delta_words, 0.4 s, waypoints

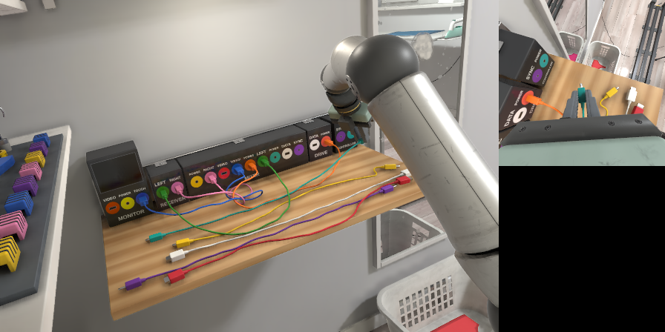R 257 394 988, 34 87 37, 73 0 -69, 14. Base. Camera 482, -6 40 91, 99 15 0

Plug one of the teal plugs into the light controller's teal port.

R right 20 away 26 ccw 25 close 14 B500500500
